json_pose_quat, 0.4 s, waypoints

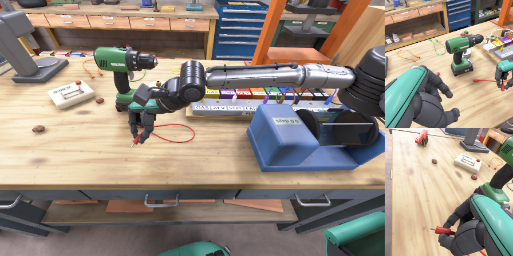R 427 47 76, -20 32 -93, 79 62 4, 3, tips 17 33 124, 16 57 126, 7 44 67, -10 42 60, -22 41 54. L 426 297 280, -16 -45 -88, -95 31 1, 10, tips 15 -29 124, 15 -65 126, 7 -43 74, -10 -40 66, -22 -39 59. Base. Head -14 40. Camera 134 -21 400, 66 -19 -73, -25 -97 3
{"right": {"position": [0.427, 0.047, 0.076], "rotation": [0.163, -0.425, -0.884, -0.104], "gripper": 0.003, "thumb": [0.017, 0.033, 0.124], "index": [0.016, 0.057, 0.126], "middle": [0.007, 0.044, 0.067], "ring": [-0.010, 0.042, 0.060], "little": [-0.022, 0.041, 0.054]}, "left": {"position": [0.426, 0.297, 0.280], "rotation": [0.202, 0.570, -0.784, 0.141], "gripper": 0.010, "thumb": [0.015, -0.029, 0.124], "index": [0.015, -0.065, 0.126], "middle": [0.007, -0.043, 0.074], "ring": [-0.010, -0.040, 0.066], "little": [-0.022, -0.039, 0.059]}, "base": [0.000, 0.000, 0.000], "head": [-0.250, 0.702]}

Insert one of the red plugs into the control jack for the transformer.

{"right": {"position": [0.431, -0.026, 0.112], "rotation": [0.036, -0.481, -0.875, -0.046], "gripper": 0.000, "thumb": [0.018, 0.045, 0.120], "index": [0.018, 0.046, 0.122], "middle": [0.006, 0.045, 0.063], "ring": [-0.010, 0.043, 0.056], "little": [-0.022, 0.042, 0.051]}, "left": {"index": [0.015, -0.064, 0.126], "ring": [-0.010, -0.041, 0.065], "little": [-0.021, -0.039, 0.059]}}
